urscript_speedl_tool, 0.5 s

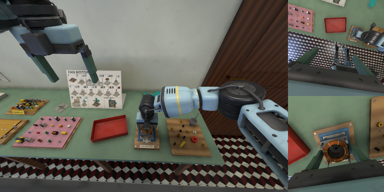R 18 531 301, 1 100 0, 100 -1 -4, 85. L -201 145 239, 0 100 0, 100 0 -3, 110. Base. Head 2 42. Camera 608, 0 67 74, 100 0 0

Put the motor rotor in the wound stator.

speedl(in_tool([0.033, 0.136, -0.155, 0.00, 0.00, 0.26]), a=5) # right
rq_move(145) # right
speedl(in_tool([0.000, 0.000, 0.000, 0.00, 0.00, 0.00]), a=5) # left
rq_move(0) # left
set_base([0.000, 0.000, 0.000])
set_head([0.00, 0.00])
